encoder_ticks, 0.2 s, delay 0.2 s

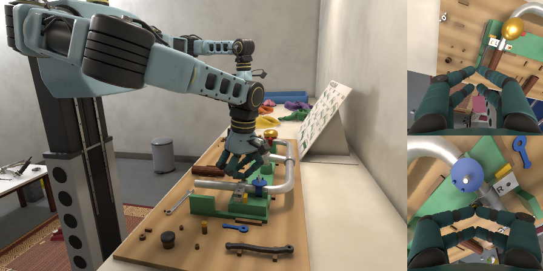R joints 77 24 -101 86 -95 71 14, 455 -67 76, -9 8 -99, -67 -75 0, 0, tips 19 -8 109, 19 8 109, -19 6 107, -19 -6 108. L joints 78 84 -84 114 -93 85 -45, 404 367 205, 0 0 -100, 25 -97 0, 2, tips 19 11 130, 19 -8 128, -19 -9 129, -19 10 129. Torso joints 749. Base. Camera 564 -675 364, -30 92 -26, 95 30 -6
2920,2327,897,3023,973,2861,2205,0,19,-8,109,19,8,109,-19,6,107,-19,-6,108,2936,3001,1097,3350,987,3020,1539,2,19,11,130,19,-8,128,-19,-9,129,-19,10,129,749,0,0,2048

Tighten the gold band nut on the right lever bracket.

2902,2342,917,3044,912,2824,2753,0,19,-2,105,19,1,103,-19,0,103,-19,0,103,2936,3001,1097,3350,987,3020,1540,0,19,-9,118,19,19,109,-19,19,109,-19,-17,110,749,0,0,2048
